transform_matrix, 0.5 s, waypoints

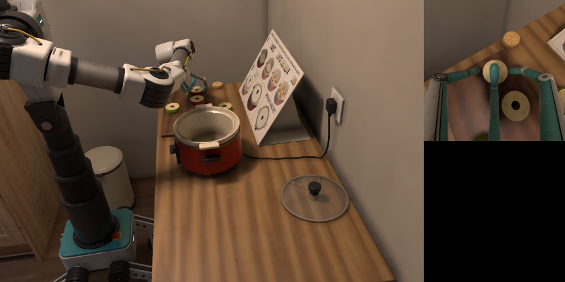R 502 310 21, 29 42 -86, 47 -85 -26, 79, tips 0 -47 200, 40 23 199, 38 -22 146. Camera 456 -1147 807, 6 81 -58, 99 -13 -9
matrix: 0.834 0.468 0.292 0.502 0.326 -0.845 0.423 0.310 0.445 -0.257 -0.858 0.021; gripper: 0.079; thumb: 0.000 -0.047 0.200; index: 0.040 0.023 0.199; middle: 0.038 -0.022 0.146

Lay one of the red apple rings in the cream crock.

matrix: 0.834 0.468 0.292 0.503 0.326 -0.846 0.422 0.310 0.445 -0.257 -0.858 0.020; gripper: 0.070; thumb: 0.000 -0.039 0.200; index: 0.034 0.019 0.200; middle: 0.039 -0.023 0.135
